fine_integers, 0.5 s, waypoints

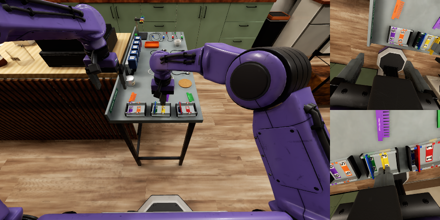R 558 5 73, -1 0 -100, -3 -100 0, 3. L 529 206 205, 0 0 -100, 0 -100 0, 94. Camera 126 0 552, 62 -1 -78, -1 -100 0
55790,531,7327,-31383,495,111,279,52924,20596,20532,31414,-6,4,9400

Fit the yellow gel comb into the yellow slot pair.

55858,415,6782,-31371,618,-39,0,52878,20581,20546,31416,-7,4,9400
